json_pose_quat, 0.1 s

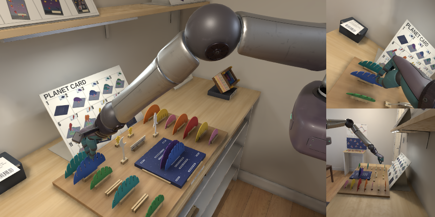R 701 258 109, 10 0 -100, 99 -11 10, 0, tips 15 37 125, 17 49 125, 6 44 69, -10 40 61, -21 39 55. Base. Camera 151 656 632, 48 -74 -48, -84 -55 1
{"arm": {"position": [0.701, 0.258, 0.109], "rotation": [0.034, 0.745, 0.665, 0.037], "gripper": 0.000, "thumb": [0.015, 0.037, 0.125], "index": [0.017, 0.049, 0.125], "middle": [0.006, 0.044, 0.069], "ring": [-0.010, 0.040, 0.061], "little": [-0.021, 0.039, 0.055]}, "base": [0.000, 0.000, 0.000]}

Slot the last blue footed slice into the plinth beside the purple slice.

{"arm": {"position": [0.699, 0.257, 0.136], "thumb": [0.016, 0.048, 0.122], "index": [0.018, 0.044, 0.123], "middle": [0.007, 0.044, 0.067], "ring": [-0.010, 0.040, 0.059], "little": [-0.021, 0.040, 0.053]}}
